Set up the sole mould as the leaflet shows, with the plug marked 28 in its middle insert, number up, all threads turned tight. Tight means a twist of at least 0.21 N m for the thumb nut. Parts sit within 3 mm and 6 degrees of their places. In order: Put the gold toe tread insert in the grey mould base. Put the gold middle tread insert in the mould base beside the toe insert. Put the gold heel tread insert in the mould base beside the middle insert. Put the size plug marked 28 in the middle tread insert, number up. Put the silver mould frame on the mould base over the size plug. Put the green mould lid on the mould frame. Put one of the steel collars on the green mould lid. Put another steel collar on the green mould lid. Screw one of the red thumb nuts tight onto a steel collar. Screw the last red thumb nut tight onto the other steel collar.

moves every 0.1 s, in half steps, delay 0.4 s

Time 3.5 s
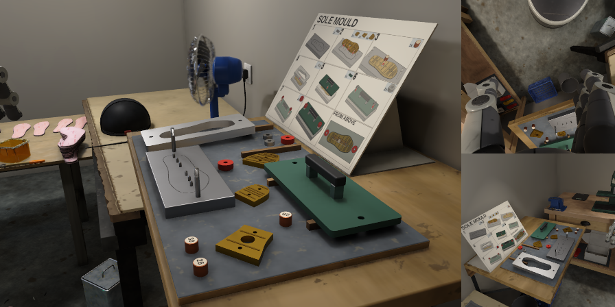C521 R404539388500600500521500598152t500408676i530590678m500590678r470590678e320443434

hold
B503500499
B512500497
B524500495
B536500492
B545500489
B553499487
B559499486
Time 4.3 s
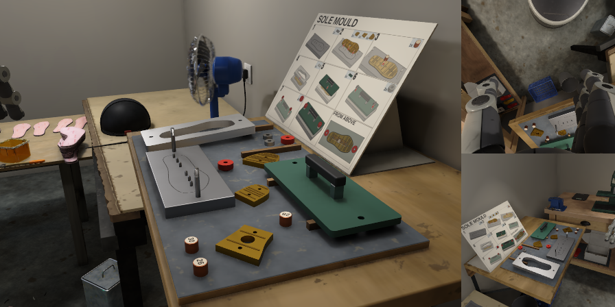C521 R408539386500600500522500598152t500408676i530590678m500590678r470590678e325443433

B563499487
B564499486
B563499486
B560499487
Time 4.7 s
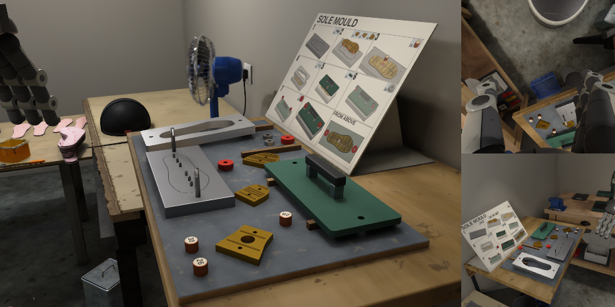C521 R427539376500600500525500597152t500408676i530590678m500590678r470590678e346443426

B554499488
B546499490
B537500493
B526500495
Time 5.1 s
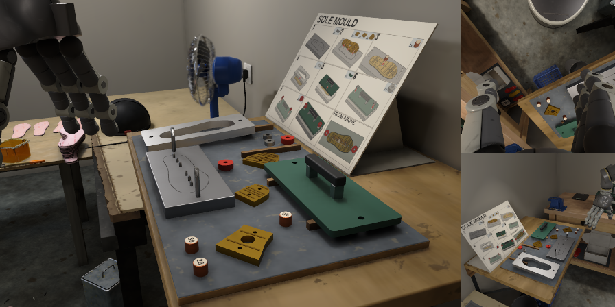C521 R451539363500600500530500596152t500408676i530590678m500590678r470590678e372443416

B515500496
hold
hold
hold
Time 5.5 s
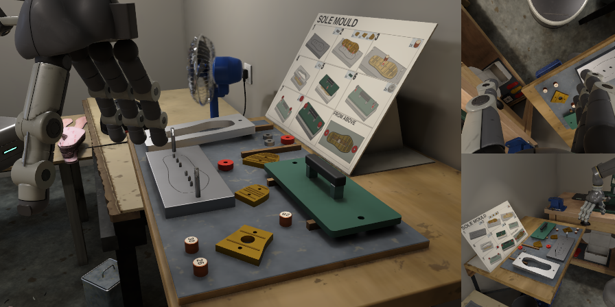C521 R466540355500600500532500595152t500408676i530590678m500590678r470590678e388443410

hold
hold
Ri500502499r500502499
Ri500510495r500510495
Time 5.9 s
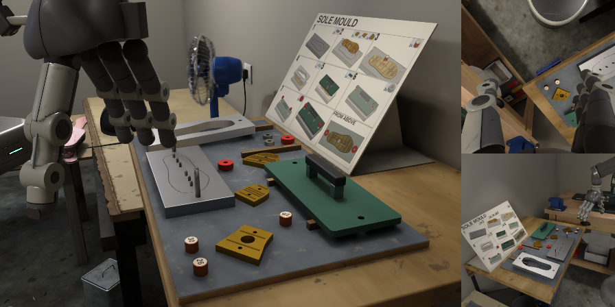C521 R466539354500600500532500595152t500408676i530590678m500590678r470590678e389443409

Ri500520490r500520490
Ri500523487r500523487
Ri500525484r500525484
Ri500516489r500516489
Ri500511491r500511491
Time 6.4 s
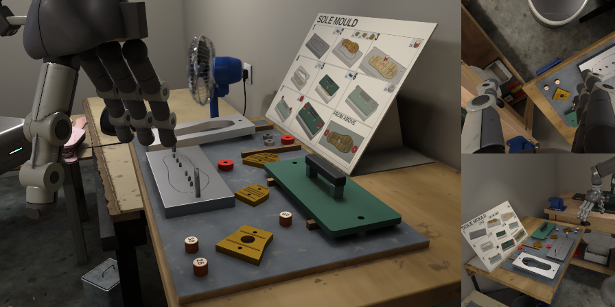C521 R466539354500600500532500595152t500408676i530595676m500590678r470595676e389443409

Ri500504496r500504496
hold
R502500504t500508500m500493500
R506500511t500512500m500488500
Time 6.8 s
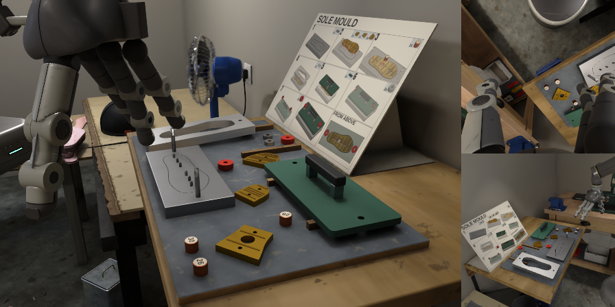C521 R466539354500600500532500595152t500407676i530622660m500590678r470622660e389443409

R513502523t500511500m500489500
R521504539500504500500t500509499m500490499
R530506554500510500500t500508499m500490499
R537508567500518500500t500507500m500489500
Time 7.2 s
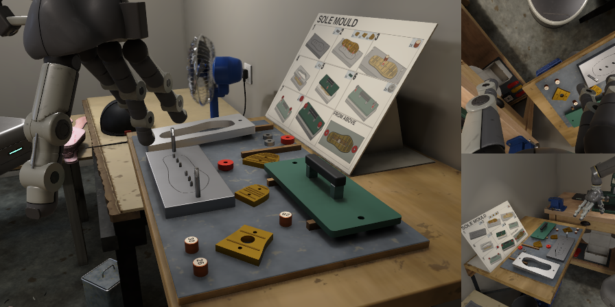C521 R466539354500600500532500595152t500411677i530624657m500586679r470624657e389443410

R540508574500524500500t500507500m500488500
R542510577500528500500t500507500m500488500
R542510577500530500500t500507500m500488500
R542508577500530500500t500508500m500488500
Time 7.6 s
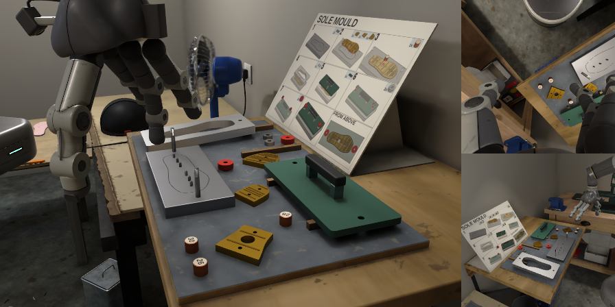C521 R472540364500600500537500593125t500423676i530625657m500572678r470625657e390443412

R542508577502530499500t500508499m500488500
R542508577502530499500t500509500m500488500
R541508575500530500500t500509500m500488500
R541508575499530498500t500510500m500495500
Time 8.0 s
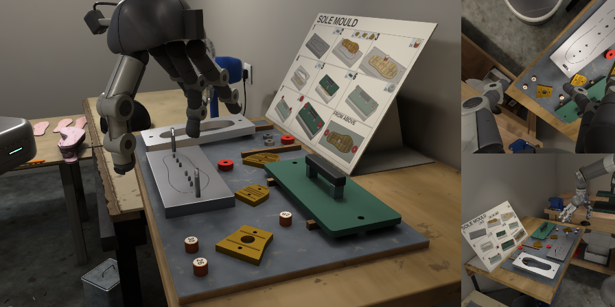C521 R481542381499600500557501582104t500431676i530625657m500558678r470625657e394444416

R542510577501530497500t500510500m500495500
R542508577502530499500t500510500
R543510574500530500500t500510500
R543510574500530500500t500506500m500499500
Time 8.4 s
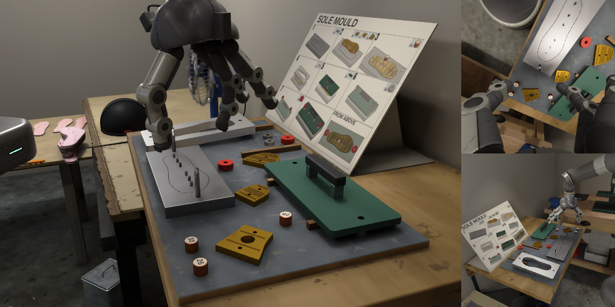C521 R490544398499600500575501567081t500440676i530625657m500544678r470625657e400445419

R542512577502528499500i500498502m500492499r500498502
R541518575501528497500t500502500i500501500m500499500r500501500
R539524570501528497500t500505500
R536528565502526499500t500502500i500500499m500501500
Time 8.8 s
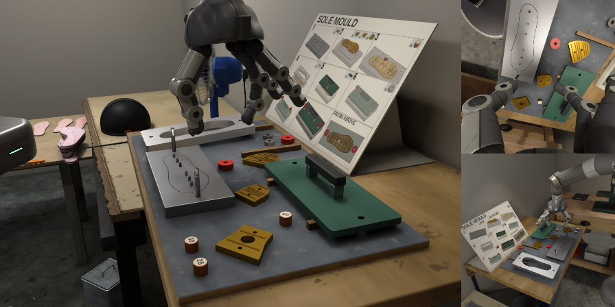C521 R500547415499600499588501547067t500451676i530625657m500541678r470625657e407449424

R530534554500522500500t500508499i500497503m500490498r500497503
R524540544499516498500t500503500i500502498m500501500r500501499
R517542532501510497500
R510540518i500504496
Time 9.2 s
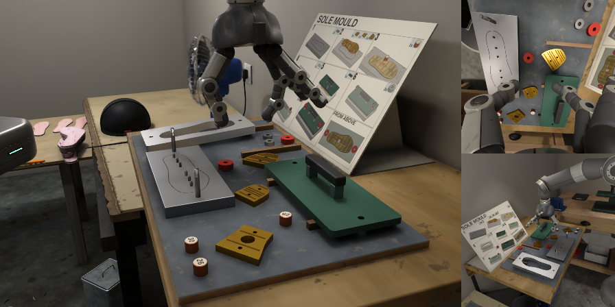C521 R509551431500600500596500527062t500454676i530625657m500539678r470625657e416454429

R504536507
R502524504500500500500i500503497
R498512501i500504496m500501500
R500504500
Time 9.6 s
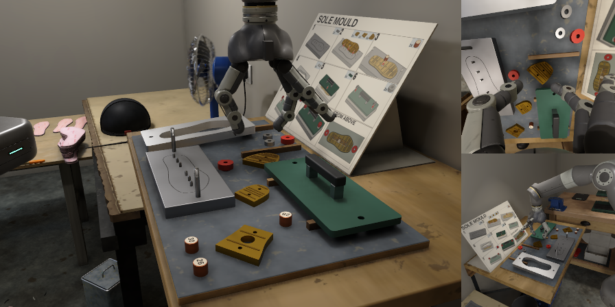C521 R514560440500600500599500516057t500458676i530623659m500538678r470623659e421458432

hold
hold
R501508497
R501518497
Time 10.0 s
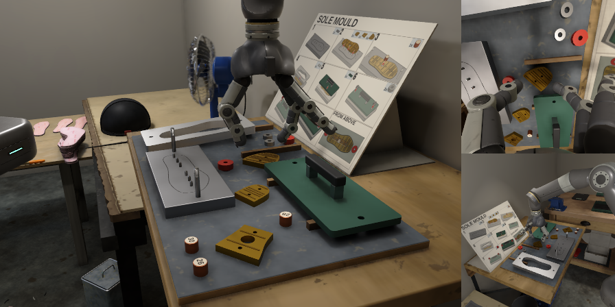C521 R514564441499600500599501516059t500457676i530622660m500540678r470623659e423459432

R501524497
R500524500
R500520500
R500516500
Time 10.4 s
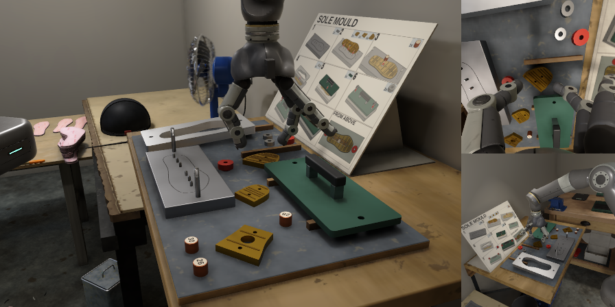C521 R514566440500600500599500516059t500457676i530622660m500540678r470623659e423459432

R500510500
R499506498
hold
hold
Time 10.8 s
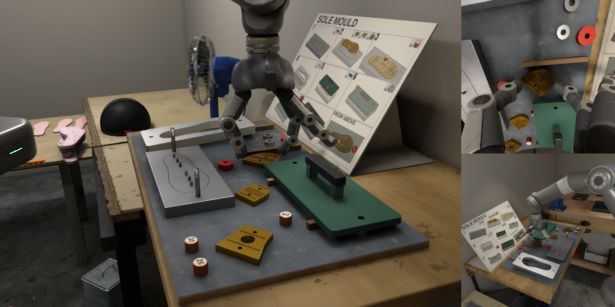C521 R514571440500600500599500516059t500457676i530622660m500540678r470623659e425461432

hold
Rt500505500i500503497m500495500r500502498
hold
Rt500505500
Rt500506500m500495500
Rt500506500m500495500
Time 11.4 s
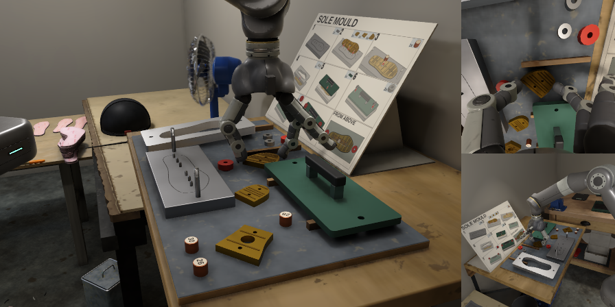C521 R514572440500600500599500516059t500457676i530622660m500540678r470623659e425461432

Rt500506500
Rt500506500m500501500
Rt500507498i500502498m500490498r500501499
Rt500513496i500499501m500480494r500497502
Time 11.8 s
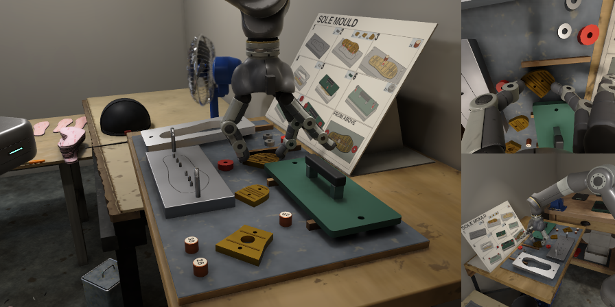C521 R514572440500600500599500516049t500463676i530621660m500535678r470622659e425461432

Rt500518494i500495504m500470491r500494505
Ri500493506r500492506
Ri500492506r500494505
Ri500493505r500495503
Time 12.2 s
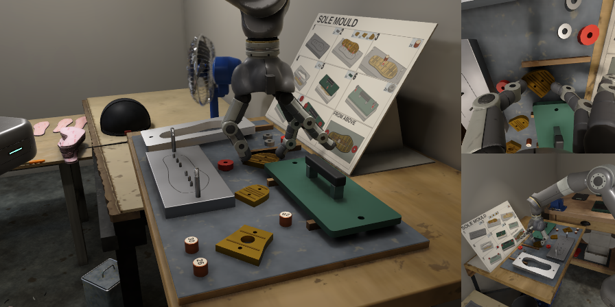C521 R514572440500600500599500516047t500466676i530620661m500536678r470622660e425461432

Ri500495504r500498501
hold
R500492500500502500500r500494503
R498476501
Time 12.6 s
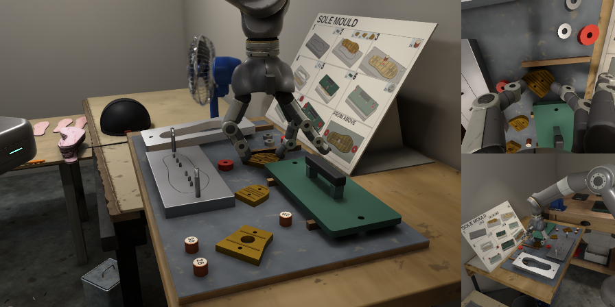C521 R514572440500600500599500516047t500466676i530612668m500536678r470610669e425461432

R495458496502516499500i500499500r500493504
R490446490502540499500i500499501r500493503
R484446484500558500500i500498501r500494503
R478454480500566500500i500496502r500495502
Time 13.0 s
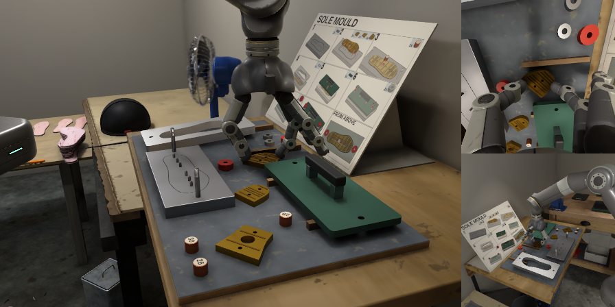C521 R514571440500600500599500515046t500466676i530608670m500535679r470606671e424460432

R472464474500568500500i500497501r500496502
R469470469500568500500i500497502
R468480467501566502500i500495502
R466486466501566502500
